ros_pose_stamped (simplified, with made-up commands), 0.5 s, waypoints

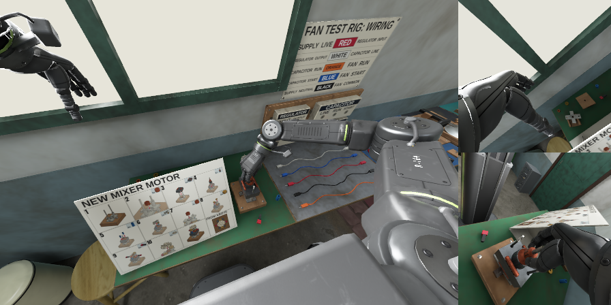R 407 -201 950, -1 2 -100, -38 92 2, 14, tips 12 26 104, 20 53 105, 5 52 105, -9 35 47, -18 35 42. L 500 177 1287, 0 0 -100, -100 0 0, 81, tips 13 10 103, 18 -89 104, 3 -90 105, -11 -90 102, -24 -88 86. Base. Camera 129 -25 1458, 63 -20 -75, -31 -95 0
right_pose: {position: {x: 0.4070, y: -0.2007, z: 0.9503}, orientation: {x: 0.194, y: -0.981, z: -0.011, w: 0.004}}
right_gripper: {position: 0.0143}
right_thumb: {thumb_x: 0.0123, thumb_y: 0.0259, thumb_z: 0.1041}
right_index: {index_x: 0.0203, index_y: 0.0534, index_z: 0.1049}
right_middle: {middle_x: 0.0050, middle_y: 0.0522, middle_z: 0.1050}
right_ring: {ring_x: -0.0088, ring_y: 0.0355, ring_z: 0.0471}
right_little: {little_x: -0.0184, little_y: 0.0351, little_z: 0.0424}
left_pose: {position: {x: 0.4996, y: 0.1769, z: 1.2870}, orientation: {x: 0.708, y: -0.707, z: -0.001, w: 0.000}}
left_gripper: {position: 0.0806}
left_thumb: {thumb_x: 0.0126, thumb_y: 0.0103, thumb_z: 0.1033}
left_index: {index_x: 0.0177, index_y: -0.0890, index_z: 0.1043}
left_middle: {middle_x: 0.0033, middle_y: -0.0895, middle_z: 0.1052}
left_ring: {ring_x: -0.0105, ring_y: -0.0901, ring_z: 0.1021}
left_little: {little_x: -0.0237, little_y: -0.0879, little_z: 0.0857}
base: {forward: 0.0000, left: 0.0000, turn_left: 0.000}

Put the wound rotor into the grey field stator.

right_pose: {position: {x: 0.4070, y: -0.2007, z: 0.9383}, orientation: {x: 0.194, y: -0.981, z: -0.004, w: 0.000}}
right_gripper: {position: 0.0004}
right_thumb: {thumb_x: 0.0137, thumb_y: 0.0424, thumb_z: 0.0982}
right_index: {index_x: 0.0188, index_y: 0.0462, index_z: 0.1026}
right_middle: {middle_x: 0.0047, middle_y: 0.0447, middle_z: 0.1016}
right_ring: {ring_x: -0.0081, ring_y: 0.0347, ring_z: 0.0479}
right_little: {little_x: -0.0178, little_y: 0.0344, little_z: 0.0429}
left_pose: {position: {x: 0.4997, y: 0.1772, z: 1.2867}, orientation: {x: 0.708, y: -0.707, z: -0.001, w: 0.001}}
base: {forward: 0.0000, left: 0.0001, turn_left: 0.000}
